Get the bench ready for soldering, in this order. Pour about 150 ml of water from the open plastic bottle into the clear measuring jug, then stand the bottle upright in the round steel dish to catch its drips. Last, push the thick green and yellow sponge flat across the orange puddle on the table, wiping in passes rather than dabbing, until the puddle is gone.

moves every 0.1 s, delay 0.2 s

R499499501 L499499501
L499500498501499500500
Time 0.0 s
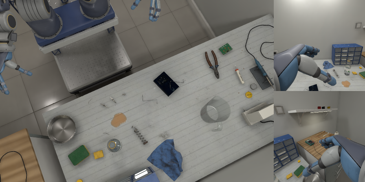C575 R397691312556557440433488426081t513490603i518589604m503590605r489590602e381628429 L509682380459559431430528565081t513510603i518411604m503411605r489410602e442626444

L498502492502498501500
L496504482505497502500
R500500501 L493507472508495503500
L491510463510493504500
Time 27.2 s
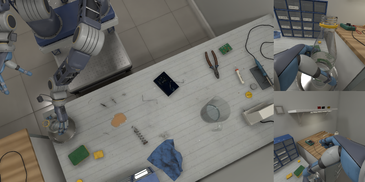C575 R397691312556557440433488426081t513490603i518589604m503590605r489590602e381628429 L403773281444560443429500570081t513510603i518411604m503410605r489410603e458687354

hold
L500498501
hold
hold
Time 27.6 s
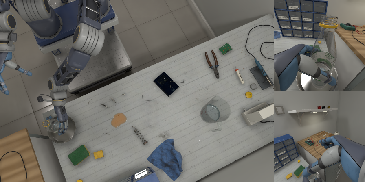C575 R397691312556557440433488426081t513490603i518589604m503590605r489590602e381628429 L403773281444560443429500570081t513510603i518411604m503410605r489410603e458687354

L501497502
L504494505
L509490510
L514486515e516486508
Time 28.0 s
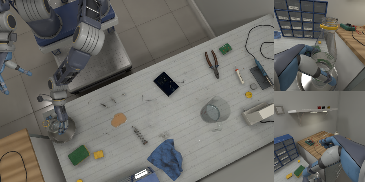C575 R397691312556557440433488426081t513490603i518589604m503590605r489590602e381628429 L403772282444560443429500570081t513510603i518411604m503410605r489410603e458686354

L520484517500500499500
L527484516501501498500
L532490508501501497500
L536499497502501495500
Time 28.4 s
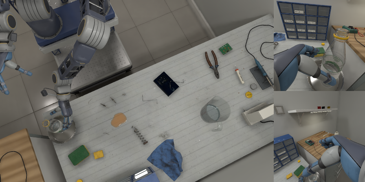C575 R397691312556557440433488426081t513490603i518589604m503590605r489590602e381628429 L411767288445561443429500570081t513510603i518411604m503410605r489410603e464680357

L534506483502501493500
L531511470501501492500
L524514462501502493500
L518514456501503493500
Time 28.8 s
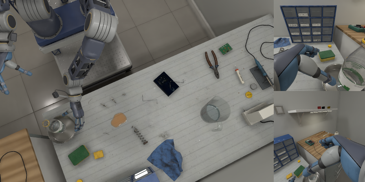C575 R397691312556557440433488426081t513490603i518589604m503590605r489590602e381628429 L426767284449567446430505571081t513510603i518411604m503410605r489410603e471675361

L512513453500504493500
L507513452500504493500
L502512456500504493500
L497511462499503494500
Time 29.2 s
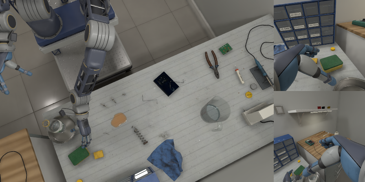C575 R397691312556557440433488426081t513490603i518589604m503590605r489590602e381628429 L434774264454573449435511575081t513510603i518411604m503410605r489410603e469684357

L494508472499502495500
L493504483499502497500
L495501492499501498500
L497500498
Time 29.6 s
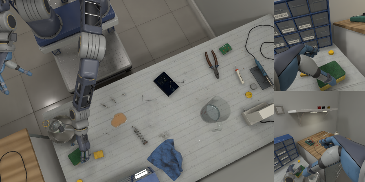C575 R397691312556557440433488426081t513490603i518589604m503590605r489590602e381628430 L433779249458576451440517578081t513510603i518411604m503410605r489410603e460696351

L499499500
L500499501
Lt500499500i500502500m500502500r500502500
L499503501
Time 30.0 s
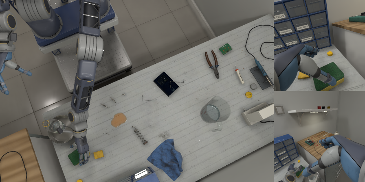C575 R397691312556557440433488426081t513490603i518589604m503590605r489590602e381628430 L432780247459577451440518578081t513510603i518411604m503410605r489410603e457698351

L498510499i500501500
L497517498
L498522498
L498523499
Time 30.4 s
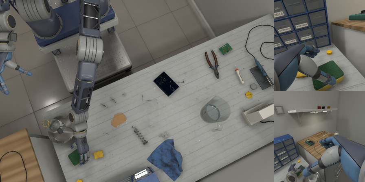C575 R397691312556557440433488426081t513490603i518589604m503590605r489590602e381628429 L431783246459577451440518578081t513509603i518413604m503412605r489412603e457700350

L499521500
L500515501
L501510501
L500504501
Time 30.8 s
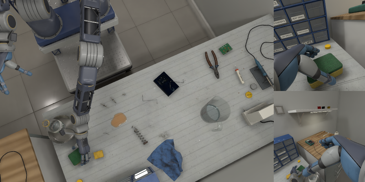C575 R397691312556557440433488426081t513490603i518589604m503590605r489590602e381628430 L431793246458577451440518578081t513509603i518412604m503412605r489412603e456710349

L500501501
hold
hold
hold
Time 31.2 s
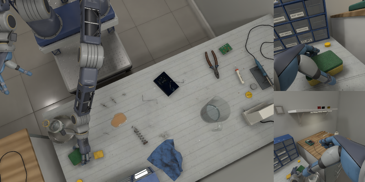C575 R397691312556557440433488426081t513490603i518589604m503590605r489590602e381628430 L431795246458577451440518578081t513509603i518412604m503412605r489412603e456713349

hold
hold
hold
hold
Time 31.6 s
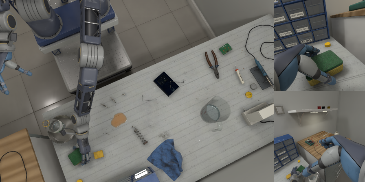C575 R397691312556557440433488426081t513490603i518589604m503590605r489590602e381628430 L431795246458577451440518578081t513509603i518412604m503412605r489412603e456713349

hold
hold
hold
hold
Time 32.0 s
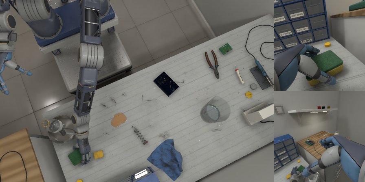C575 R397691312556557440433488426081t513490603i518589604m503590605r489590602e381628430 L431795246458577451440518578081t513509603i518412604m503412605r489412603e456713349

hold
hold
hold
hold
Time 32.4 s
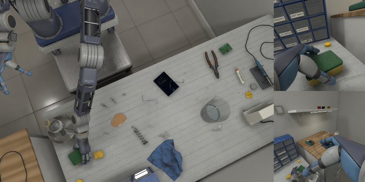C575 R397691312556557440433488426081t513490603i518589604m503590605r489590602e381628430 L431795246458577451440518578081t513509603i518412604m503412605r489412603e456713349

hold
hold
hold
hold
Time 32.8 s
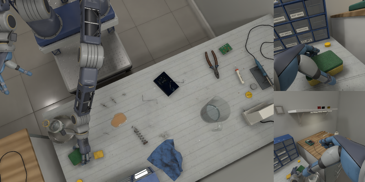C575 R397691312556557440433488426081t513490603i518589604m503590605r489590602e381628430 L431795246458577451440518578081t513509603i518412604m503412605r489412603e456713349

hold
hold
hold
hold
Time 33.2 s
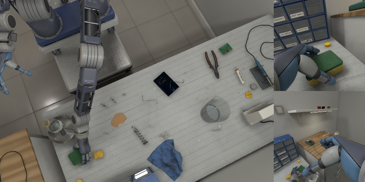C575 R397691312556557440433488426081t513490603i518589604m503590605r489590602e381628430 L431795246458577451440518578081t513509603i518412604m503412605r489412603e456713349

hold
hold
hold
hold
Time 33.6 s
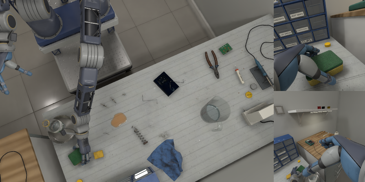C575 R397691312556557440433488426081t513490603i518589604m503590605r489590602e381628430 L431795246458577451440518578081t513509603i518412604m503412605r489412603e456713349

hold
hold
hold
hold
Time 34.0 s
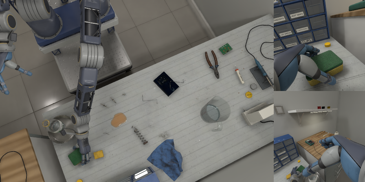C575 R397691312556557440433488426081t513490603i518589604m503590605r489590602e381628430 L431795246458577451440518578081t513509603i518412604m503412605r489412603e456713349

hold
hold
hold
hold
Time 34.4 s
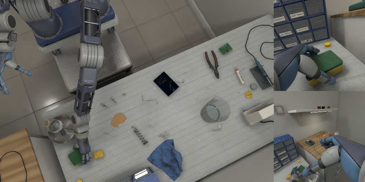C575 R397691312556557440433488426081t513490603i518589604m503590605r489590602e381628430 L431795246458577451440518578081t513509603i518412604m503412605r489412603e456713349

hold
hold
hold
hold
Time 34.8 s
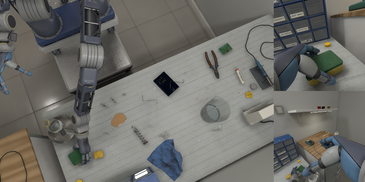C575 R397691312556557440433488426081t513490603i518589604m503590605r489590602e381628430 L431795246458577451440518578081t513509603i518412604m503412605r489412603e456713349

hold
hold
hold
hold
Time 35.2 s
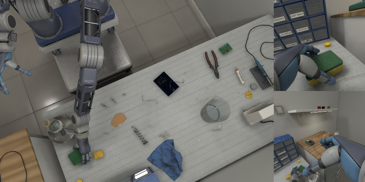C575 R397691312556557440433488426081t513490603i518589604m503590605r489590602e381628430 L431795246458577451440518578081t513509603i518412604m503412605r489412603e456713349

hold
hold
hold
hold
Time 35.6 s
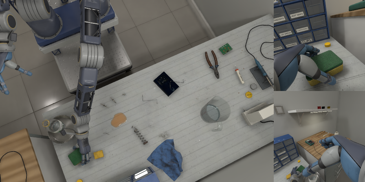C575 R397691312556557440433488426081t513490603i518589604m503590605r489590602e381628430 L431795246458577451440518578081t513509603i518412604m503412605r489412603e456713349

Lt500497501i500502501m500503500r500501500
Lt500484501i500515501m500513500r500511500
hold
Lt500487500m500512500r500510499
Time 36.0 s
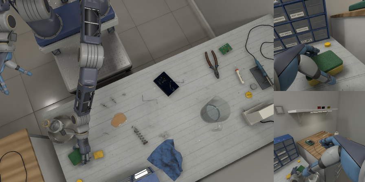C575 R397691312556557440433488426081t513490603i518589604m503590605r489590602e381628430 L431795246458577451440518578081t513508604i518413605m503414605r489413603e456713349

Lt500489499i500510499m500512500r500510499
Lt500494500i500503500m500503500r500508500
Lt500487500i500507500m500504500r500508500
Lt501480498i500510499m500505499r500507500
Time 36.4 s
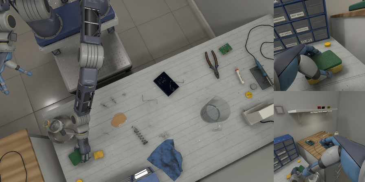C575 R397691312556557440433488426081t513490603i518589604m503590605r489590602e381628430 L431795246458577451440518578054t513494604i517428605m503428605r489427602e456713349

Lt501479498m501506499
L500495501i500510499m501506499
L500490501t500484497i500510499m500507499r501507500
L505483504r501507500
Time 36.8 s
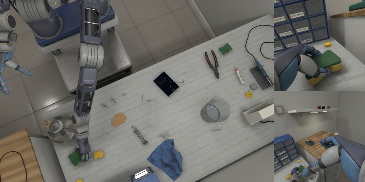C575 R397691312556557440433488426081t513490603i518589604m503590605r489590602e381628430 L431795246458577451440518578040t514485604i518433605m503431605r489431602e456713349

L511477508t499490498i500506500m500506500r500507500e515476504
L520478516501499500500t499494499i500504500m500504500r500506500e523472506
L529485524501498500500t499497500i500502500r500506500e530473509
L536492529500498500500t499497500m500502500e535478511
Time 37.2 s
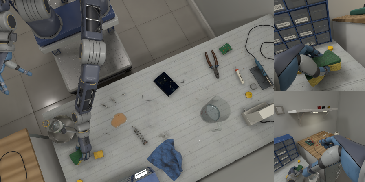C575 R397691312556557440433488426081t513490603i518589604m503590605r489590602e381628430 L434787248459577451440518578034t514482604i518437605m503435605r489436603e459706350

L537497532500498500500t499497500i500502500e537483513
L538500534i500501500
L538500534501499500500t499496499
L538500534501498500500m500501500
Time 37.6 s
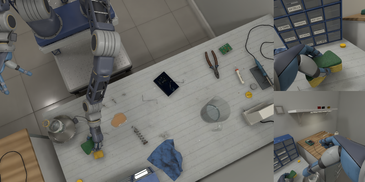C575 R397691312556557440433488426081t513490603i518589604m503590605r489590602e381628429 L450785261461577450438517576039t513487605i518436605m503435605r489438603e474695354

L537500534500498500500
L537500534t500494500
L537498534499499500500
L537499535499498500500
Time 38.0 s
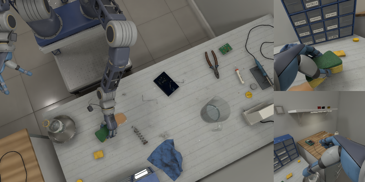C575 R397691312556557440433488426081t513490603i518589604m503590605r489590602e381628429 L467785276462577449436517575042t513490605i518435605m503435605r489438603e489690362

L536499536t500492500
L535500536500499501500t500487499i500505500m500503500
L534502535500498501500t500484498i500506499m500504499
L528508530t500486498
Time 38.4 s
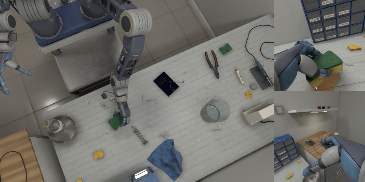C575 R397691312556557440433488426081t513490603i518589604m503590605r489590602e381628429 L483785292463577448434518573043t513490605i518435605m503435605r489438603e503687373

L520514522500499500500t499490498i500503499m500502499
L512518513t499494499
L504519506i500501500
L501515502t499495500i500501500m500501500
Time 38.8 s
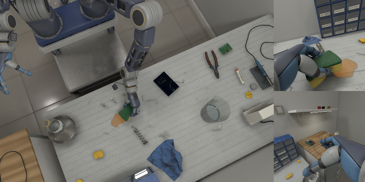C575 R397691312556557440433488426081t513490603i518589604m503590605r489590602e381628429 L494790303463576447432517572038t514486605i518437605m503436605r489438603e513689382

L500508500t499495500
hold
Lt499494499
L499500501i500502500
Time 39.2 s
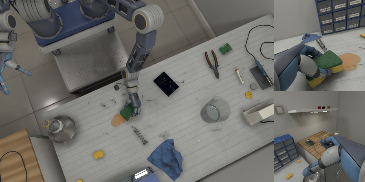C575 R397691312556557440433488426081t513490603i518589604m503590605r489590602e381628429 L495795304464576447432517572042t513489605i518435605m503435605r489438603e515694381

hold
Lt499492500
L495500496t500490500i500504500
L488500490
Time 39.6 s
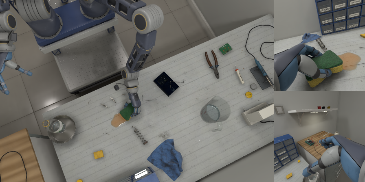C575 R397691312556557440433488426081t513490603i518589604m503590605r489590602e381628429 L495795304464577447432517572043t513490604i518435605m503435605r489438603e515695381

L481499484t500490499e489504487
L477499479t499492499
L475500478t499493499i500502500
L475499478
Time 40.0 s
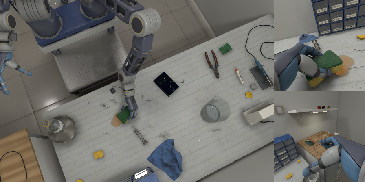C575 R397691312556557440433488426081t513490603i518589604m503590605r489590602e381628429 L489796298464577447432517572041t514488605i518435606m503435605r489438603e512695378

L476499484t499494500
L478499494
L488499506
L501499516r500503499
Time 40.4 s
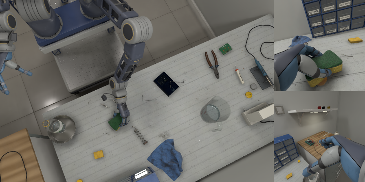C575 R397691312556557440433488426081t513490603i518589604m503590605r489590602e381628430 L479796290464577447432517572043t513490605i518435606m503435605r489438603e504697370

L513500522t500490499i500504499
R500499501 L521500524t500487498i500505499m501503499
L524499524t500486498i500506499
L524499524t500489499i500504500r500502499
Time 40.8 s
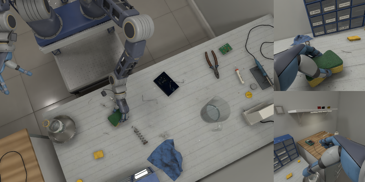C575 R397691312556557440433488426081t513490603i518589604m503590605r489590602e381628430 L481796297464577447432517572042t513490605i518435606m503435605r489438603e505696372

L523500517t499492499i500503500m500502500
L521500507t499494499i500502500m500501500
R499499501 L512499495t499495499r500501500
L499499485i500502500
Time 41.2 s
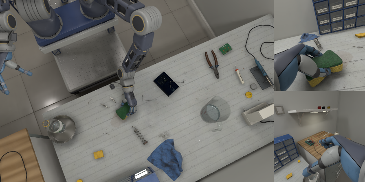C575 R397691312556557440433488426081t513490603i518589604m503590605r489590602e381628429 L491796305463577447432517572039t514487605i518436606m504435605r489437602e513694379

L487499479t499494500r501500500
L478500477i500501500
L474500477
L474499478t500493500r500501500
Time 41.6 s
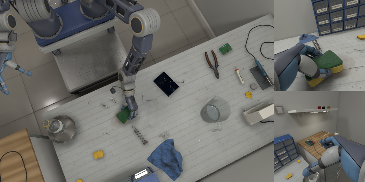C575 R397691312556557440433488426081t513490603i518589604m503590605r489590602e381628430 L489795298464577447432517572043t513490605i518435606m504435605r489436602e512695378

L476499485t500492499i500503499r500501500
L479499494t500490499i499504499
L488499506t500486498i499506499m500504499
L500499516
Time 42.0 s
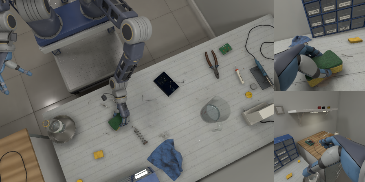C575 R397691312556557440433488426081t513490603i518589604m503590605r489590602e381628430 L479796290464577447432517572043t513490605i518435605m504434605r490435603e503696370

L513499522t500489499
L521500524t500492499i500503500m500503500
L524500524t499494500m500502500r500501499
L524499524t499495500i500502500
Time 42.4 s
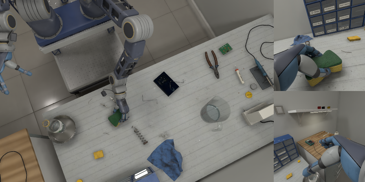C575 R397691312556557440433488426081t513490603i518589604m503590605r489590602e381628430 L481795297464577447432517572038t513486604i517436605m504435605r490434603e505695371

L520493520t499495500i500502500m500502500
L514485514t499495500r500501500
L503479501r500500501
L491476487499501500500
